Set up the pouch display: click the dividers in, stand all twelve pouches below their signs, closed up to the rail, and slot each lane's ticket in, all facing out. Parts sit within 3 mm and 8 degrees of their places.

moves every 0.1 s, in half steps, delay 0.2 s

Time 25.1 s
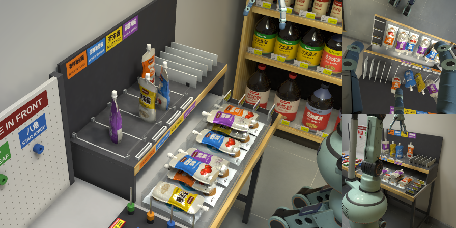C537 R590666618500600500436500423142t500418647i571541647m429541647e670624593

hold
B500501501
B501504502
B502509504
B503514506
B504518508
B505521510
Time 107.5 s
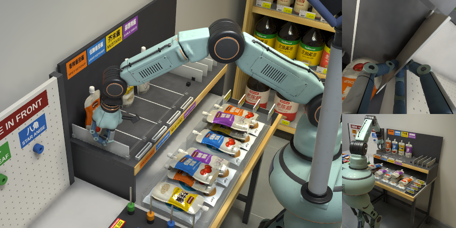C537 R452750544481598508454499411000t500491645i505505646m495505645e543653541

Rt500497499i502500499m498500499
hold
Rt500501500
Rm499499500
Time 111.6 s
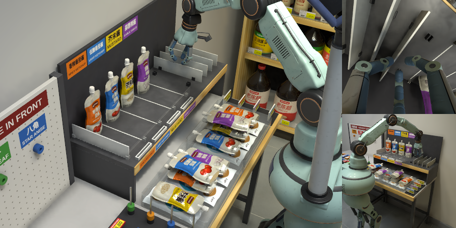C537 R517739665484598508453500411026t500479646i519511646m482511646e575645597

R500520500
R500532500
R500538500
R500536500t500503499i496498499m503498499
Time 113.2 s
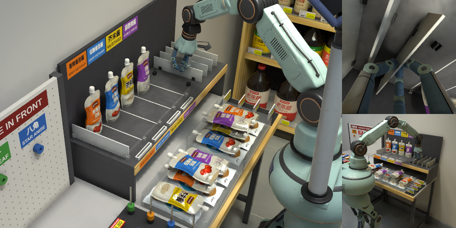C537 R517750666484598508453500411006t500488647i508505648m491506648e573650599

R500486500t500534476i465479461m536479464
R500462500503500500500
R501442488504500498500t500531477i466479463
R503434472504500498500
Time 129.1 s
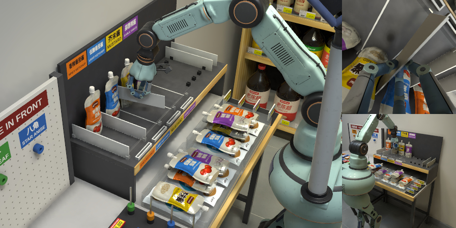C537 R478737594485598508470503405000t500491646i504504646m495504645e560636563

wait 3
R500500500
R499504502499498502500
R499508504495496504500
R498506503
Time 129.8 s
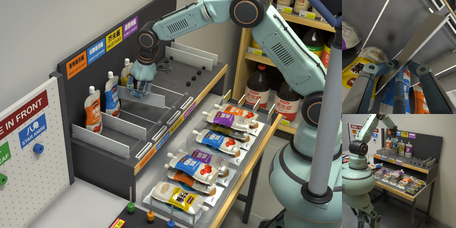C537 R478737594484598508470503405000t500491646i504504646m494504645e560636563

R500500500500500500500
hold
R498500499500500500500
hold
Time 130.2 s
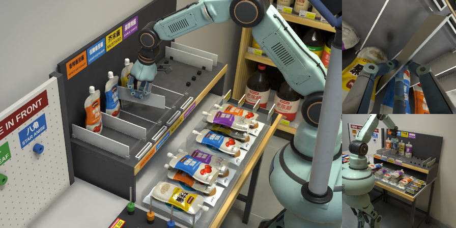C537 R478738594483598506471501404000t500491646i504504646m494504645e560636564

hold
R500500500
R500502500
R503506500499498502500
R506512499
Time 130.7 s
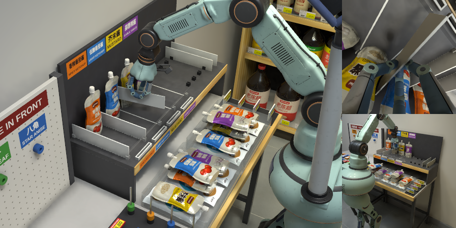C537 R478738594483598506471501404000t500491646i504504646m495504645e560636564

R504520498500500500500
R501528498
R498528496500506500500
R496524495500510500500
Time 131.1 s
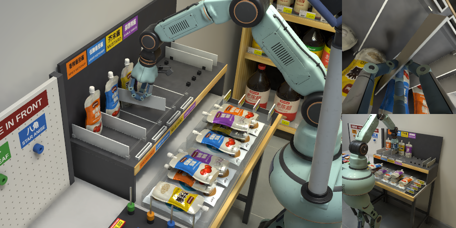C537 R479740594482598506472501404000t500491646i504504646m494504645e560636564

R496516492500516500500
R495508489500520500500
R495504489500518500500
R496502492500512500500
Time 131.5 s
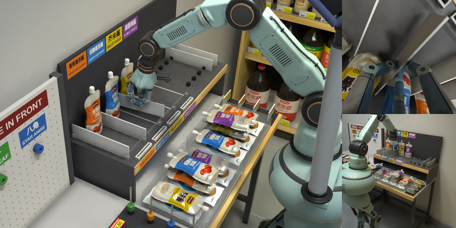C537 R478746593483598507465501406000t500491646i504504646m494504645e558639564

R498500496500506500500
hold
hold
hold
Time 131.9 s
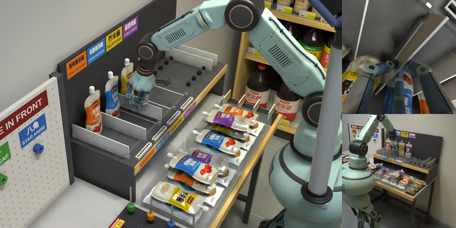C537 R477746592484598509456501410000t500491646i504504646m494504645e557639563

hold
R498502499
R498508499
R501516498
R500522500
R500524500
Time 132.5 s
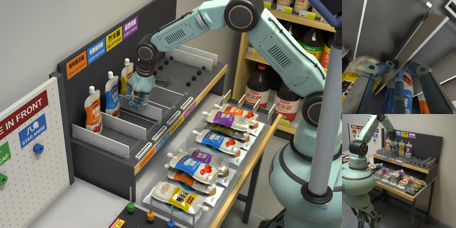C537 R477747591484598509456501410000t500491646i504504646m494504645e557639563

R503528500
R502522501
R502522501
R502518501m534479465
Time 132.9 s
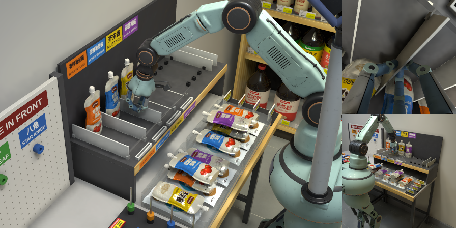C537 R477751591483598509456500410000t500491645i504504645m494504645e555641563

R502510501
R502502501
R502498501
R502496501
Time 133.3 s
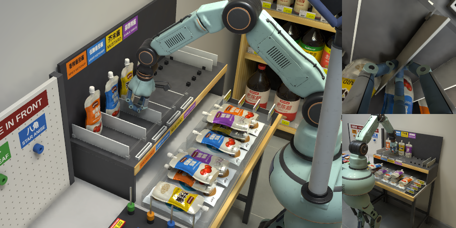C537 R477751591483598509456500410000t500491645i504505645m494504645e555641563

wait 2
Rt500516491i481488485m520488485
Rt500499500i499500500m501500500
Rt500498500i501501500m498501500
Rt500496500i503501500m497501500
Ri502500499
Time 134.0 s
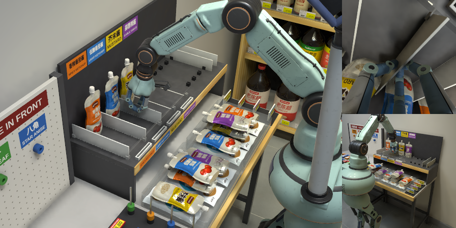C537 R477750591484598509456500410001t500490646i505506646m494505646e556641563

hold
Rt500501499m499500499
Ri501499499
Rt500501500
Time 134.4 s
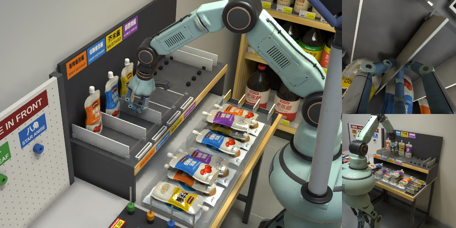C537 R477750591484598509456500410007t500487645i507508646m491507646e556641563

Ri501499500m499499500
Ri501499500
hold
Ri501498500
R501488498t500493501i511503501m491503501
R504466498t500492501i513503501m489504501
R508438503i513504501
R512416514500502500500i504502500m497502500
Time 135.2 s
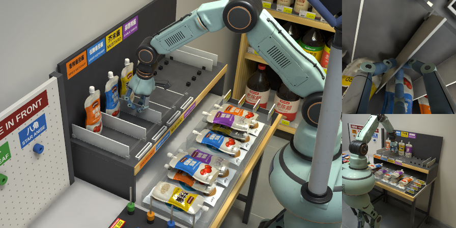C537 R477748591484598509456501410015t500484646i513508646m487508646e556640563

R524420542t500499500i499501500
R541452579t500499500m501500500
R556480607
R560494615
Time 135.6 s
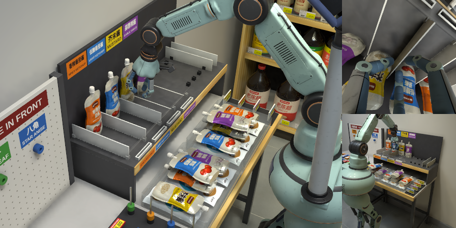C537 R482733597483598509455500411027t500480646i519511646m481511646e563633563

R560500615
R560502612
R560500612
R560500612501502498500
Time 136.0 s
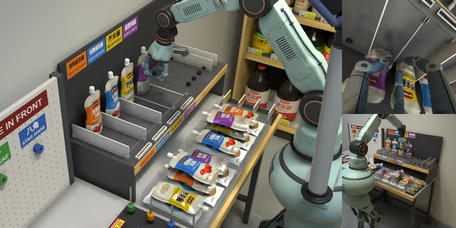C537 R494731622484598508455500411026t500479646i518511646m481511646e569633572

R560500612
R561502613
R561500613500500500500
R560500612
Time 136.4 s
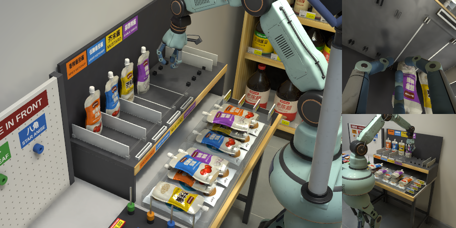C537 R507731647484598508454500411026t500479646i518511646m481511646e573636584

R560502612500502500500
R560502612
R557510605
R549522592
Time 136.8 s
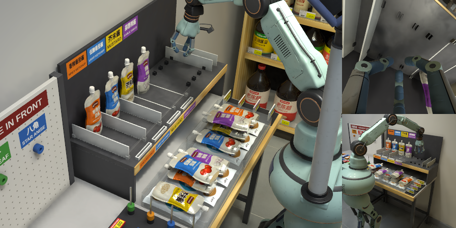C537 R520731671484598508454499411026t500479646i518511646m481511646e577644597

R533532561
R515538528
R503530507
R498514499
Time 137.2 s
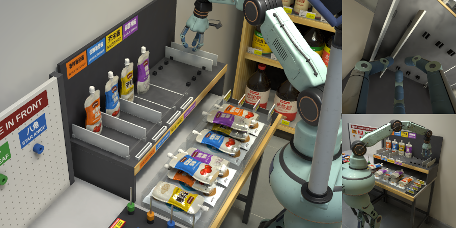C537 R529736688484598507454499411026t500479646i518511646m481511646e580657609

hold
hold
hold
R500514500
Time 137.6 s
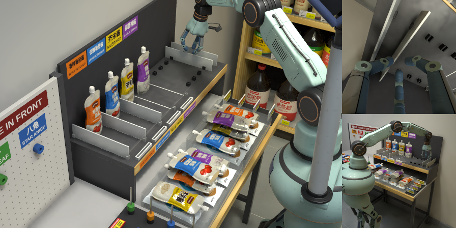C537 R528739688484598508454500411026t500479646i518511646m481511646e580658610

R500528500
R500536500
R500538500t500502500i498498500m502498500
R500534500t500507497i492495496m508495496
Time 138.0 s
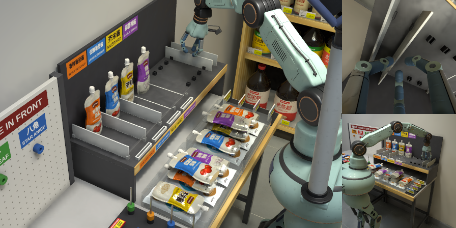C537 R528743688484598508454500411026t500479646i518511646m481511646e580659610

R501526498t500504500i497498500m503498500
R502512501t500503501i498499501m502499501
R502504504i500500502m500500502
R502500504t500504501i498499501m503499501
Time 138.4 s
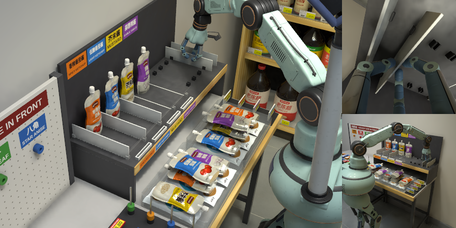C537 R529750688484598508454500411016t500484645i514508645m486508645e579662611

R503500502t500505500i496498500m504498500
R502500501t500506500i496498500m504498500
Rt500506500i496497500m504497500
Rt500501500i496497500m502499500
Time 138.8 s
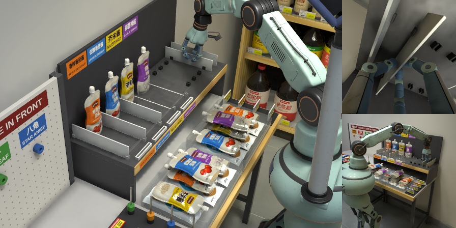C537 R529750689484598508454500411011t500488647i512507647m488507647e579662612

Ri495497500m500500499
Ri494496499
Ri494496499
R499496502t500514492i485490489m515491491
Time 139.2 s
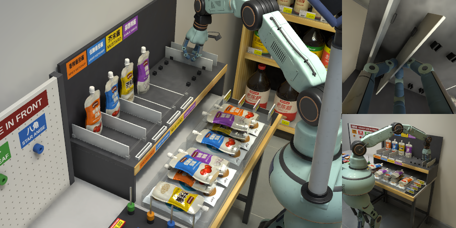C537 R529750689484598508454500411007t500488648i509506648m489507647e579662612

R500476500501502498500t500526484i472483475m529483478
R500454497504500498500t500534475i465478461m535479466
R498438482504500498500i467479464m533480468
R496434460504500498500t500531477m532480468
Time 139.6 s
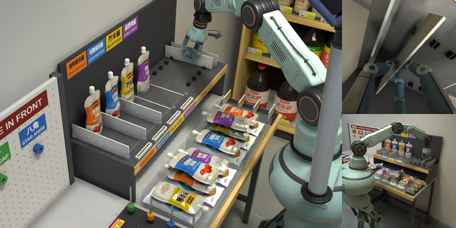C537 R529746689485598509453501412000t500490646i505504646m494505644e579662612

R495454422501498498500
R494484389i467479464
R491498375500498500500
R491500375500496500500
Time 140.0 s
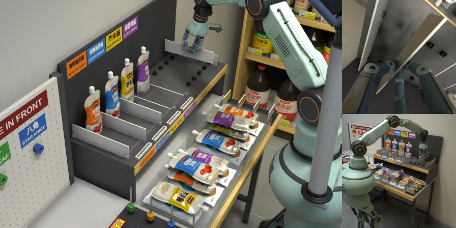C537 R528736677486598511454503411000t500491646i504505646m495505644e580648603

R494500372
R492500374498498499500
R491500373498496499500
R492500371
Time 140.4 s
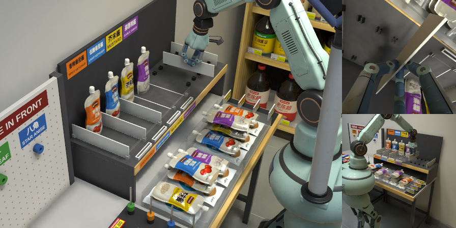C537 R527736650485598512456504410000t500491646i504505646m495505644e582632586

R491498373498494499500
R482498381498490499500
R457500405497484500500
R433502439497480500500
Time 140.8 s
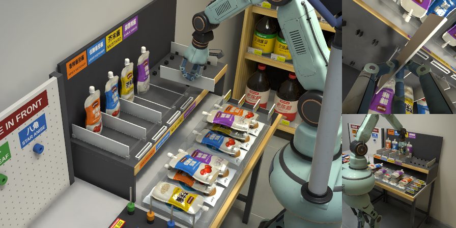C537 R525736622485598511459504409000t500491646i504505646m495505644e585622571

R413504484498486499500
R400504519
R399504531
R406504531499498502500
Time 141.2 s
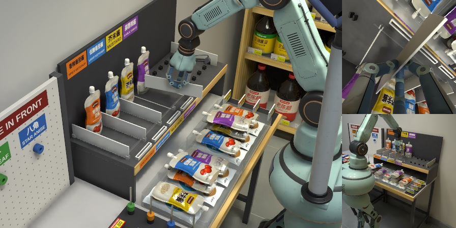C537 R513736611485598509469504405000t500491646i504505646m495505644e580623567

R431502524
R454502516
R477500508
hold
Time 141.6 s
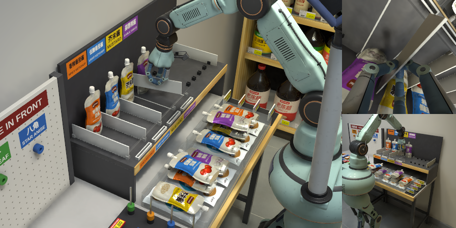C537 R492737617485599508470503405000t500491646i504505646m495505644e568634572

hold
hold
hold
hold
R499500502
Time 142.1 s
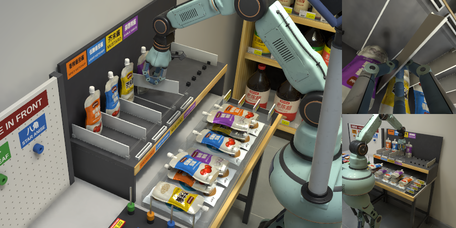C537 R491737618485598508470503405000t500491646i504505646m495505644e566635573

R500504503499500504500
R499508504498500506500
R498504503
R495502504
R500500500
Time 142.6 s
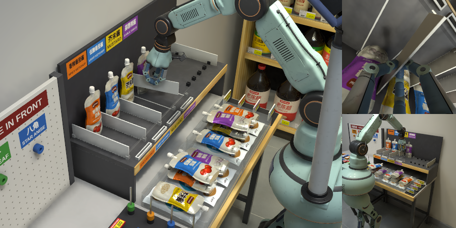C537 R491738618482598507470502405000t500491646i504505646m495505644e566635574

hold
hold
hold
hold
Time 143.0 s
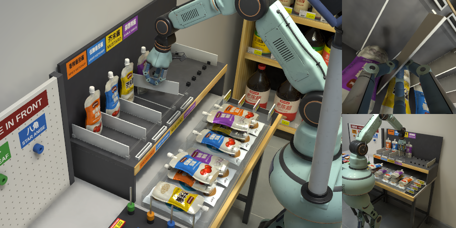C537 R491738618482598507470502405000t500491646i504505646m495505644e566635574

hold
R501506498
R504512498
R504522498
R501528498
R500528497500504500500
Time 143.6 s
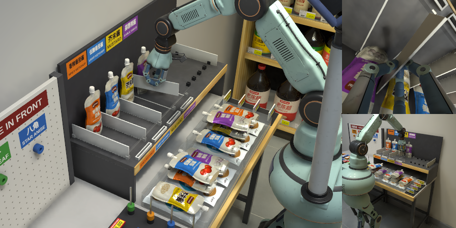C537 R491739618482598507470502405000t500491646i504505646m495505644e566635574

R497524493500512500500
R495516489500518500500
R493506490500520500500
R496502492500516500500
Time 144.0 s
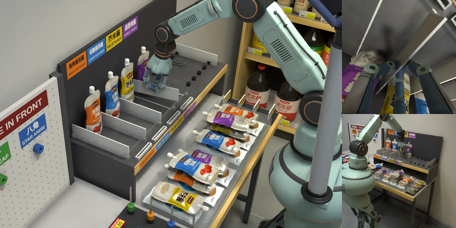C537 R491745617482598508466501406000t500491646i504505646m495505644e564637574

R497500493500512500500
hold
hold
hold
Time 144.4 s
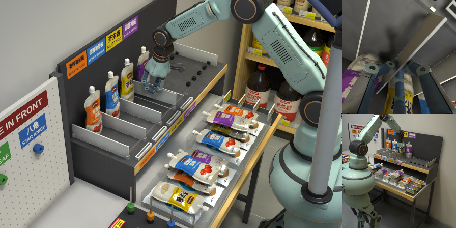C537 R490746616483598510455502411000t500491646i504505646m495505644e563638573

hold
R498500499
R498502496
R498510496
R498516499
R500522500
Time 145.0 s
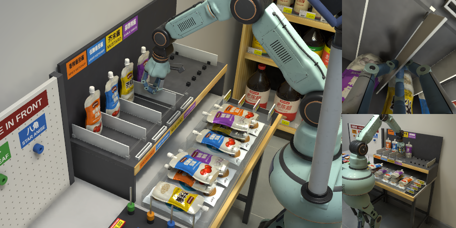C537 R490746615484598510454501411000t500491646i504505646m495505644e563638573

R500524500
R500524500
R500524500
R500524500
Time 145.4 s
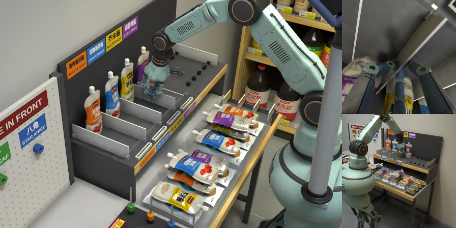C537 R490750615483598510454502411000t500491646i504505646m495505644e562640574

R500522500
R500514500
R500504500
R500500500
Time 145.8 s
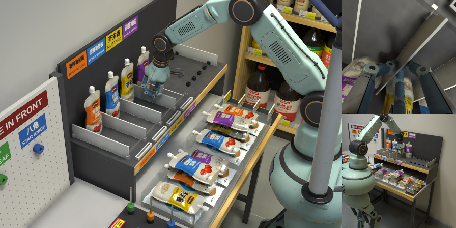C537 R490751615483598511454502411000t500492646i504505645m495505644e561640574

R500498500
hold
hold
Rt500517491i481487485m518488487
Rt500499500i499500500m501500500
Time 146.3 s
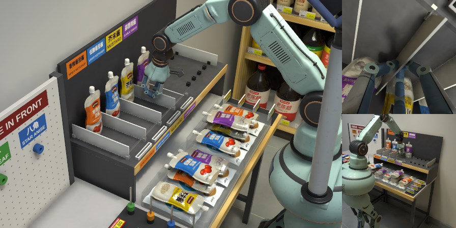C537 R490750615484598510454502411000t500492646i504505646m495505644e562640574

Rt500498500i501501500m498501500
Rt500497499i503502499m497502499
Rt500498499i502501499m499500499
hold
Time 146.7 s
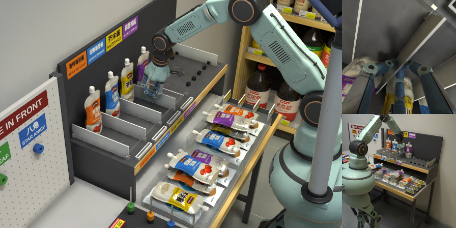C537 R490750615483598510454502411004t500488647i506507647m493506645e562639574

hold
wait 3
R503478500t500493501i509504501m492504502
R506452499m489504503
R510424507i508503500
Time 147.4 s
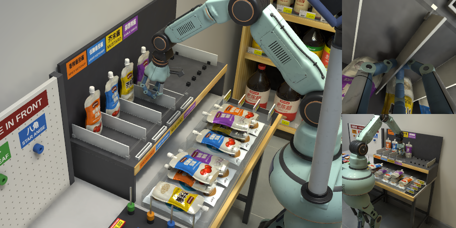C537 R490750615484598510454502411007t500487646i508507646m492507644e562639574

R517414524t500497500m495501501
R533434563498500499500i502500500
R550470595
R557490613
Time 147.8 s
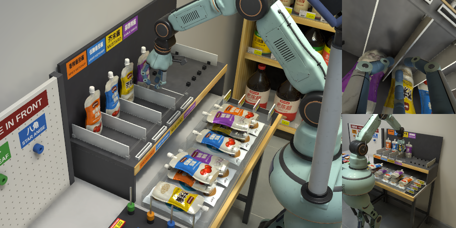C537 R492736617483598510454502411024t500480647i517511646m482510647e568633572

R560496615i501500500
R560500612500502500500
R561502613
R561502613500500500500
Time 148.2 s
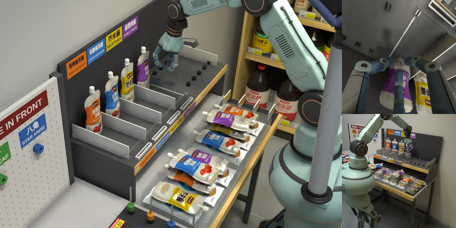C537 R503731640484598509454501411026t500479646i518511646m482510646e572635581

R561500613
R560500615
R559502614
R560502615
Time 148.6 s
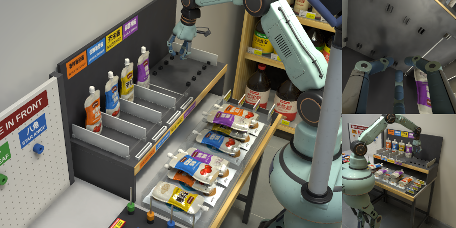C537 R516731664484598508454500411026t500479646i518511646m482510646e576642594

R560506612498502499500
R553516597
R541528579
R522534545
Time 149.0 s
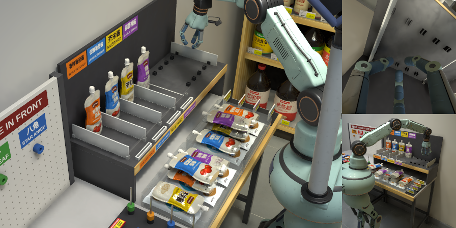C537 R529732689484598508454499411026t500479646i518511646m482510646e581657610

R507536515
R500522500
hold
hold
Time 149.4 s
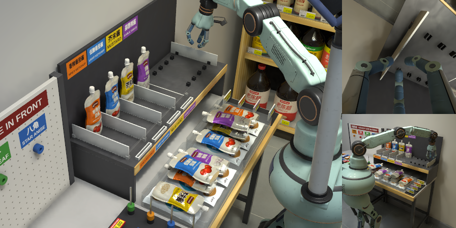C537 R535739700484599507454499411026t500479646i518511646m482510646e583671618

hold
R500514500
R500528500
R500536500
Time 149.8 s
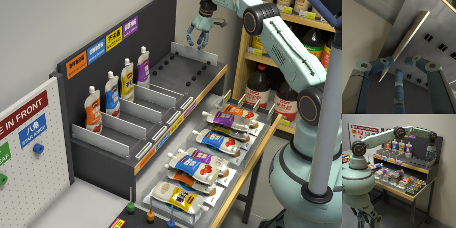C537 R534739700484598508453500411026t500479646i518511646m482510646e583671618

R499536502
R500534500t500507497i492495496m508495496
R500526500t500504500i497498500m504498500
R502514501t500503501
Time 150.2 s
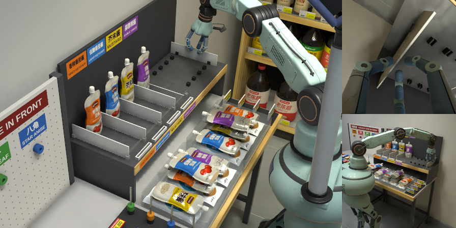C537 R534746700484598508453500411026t500479646i518511646m482510646e582673618

R502504504t500501502i500500502m501500502
R502500504t500504501i498499501m503498501
R502500504t500505500i497498500m504498500
Rt500506500i496498500m505497500
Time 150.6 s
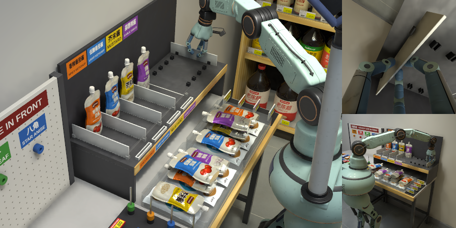C537 R535750700484598508453500411017t500483647i515509646m486508646e582674619

R502500501t500506500i496497500m505497500
Rt500501500i496498500m501500500
Ri496497500
Ri495497500
